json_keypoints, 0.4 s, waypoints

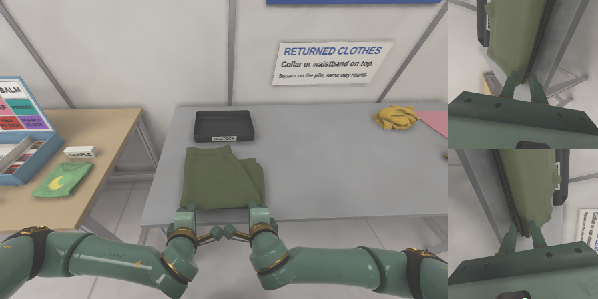R 396 -88 58, 82 4 -58, 57 3 82, 28. L 385 101 58, 81 3 -58, -58 -3 -81, 28. Base. Head 0 45. Camera 148 0 573, 71 0 -71, 0 -100 0
{"right": {"points": [298.3, -92.5, 127.2, 382.5, -88.7, 38.4, 410.2, -87.2, 77.8]}, "left": {"points": [287.4, 98.0, 127.6, 371.2, 100.4, 38.5, 398.8, 101.8, 77.2]}, "base": [0.0, 0.0, 0.000], "head": [-0.001, 0.785]}

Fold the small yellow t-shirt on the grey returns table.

{"right": {"points": [288.2, -92.3, 135.7, 368.7, -88.6, 43.6, 397.9, -87.1, 81.8]}, "left": {"points": [277.2, 98.0, 135.8, 357.4, 100.4, 43.4, 386.6, 101.8, 81.0]}, "head": [-0.003, 0.785]}
